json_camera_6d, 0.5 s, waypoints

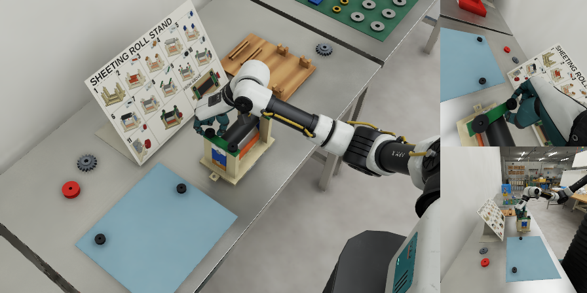R -24 -39 1349, 2 56 83, -100 -2 3, 16, tips 16 25 124, 15 70 125, 7 43 73, -10 40 64, -21 39 57. Base. Camera 1233, 0 -57 -82
{"arm": {"position": [-0.024, -0.039, 1.349], "rotation": [-0.030, 0.827, -0.562, -0.999, -0.015, 0.031], "gripper": 0.016, "thumb": [0.016, 0.025, 0.124], "index": [0.015, 0.070, 0.125], "middle": [0.007, 0.043, 0.073], "ring": [-0.010, 0.040, 0.064], "little": [-0.021, 0.039, 0.057]}, "base": [0.000, 0.000, 0.000]}

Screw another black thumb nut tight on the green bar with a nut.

{"arm": {"position": [-0.027, -0.040, 1.349], "rotation": [0.630, 0.635, -0.447, -0.776, 0.521, -0.355], "gripper": 0.000, "thumb": [0.017, 0.044, 0.119], "index": [0.018, 0.050, 0.120], "middle": [0.007, 0.044, 0.068], "ring": [-0.010, 0.040, 0.060], "little": [-0.020, 0.041, 0.055]}, "base": [0.000, 0.000, 0.000]}
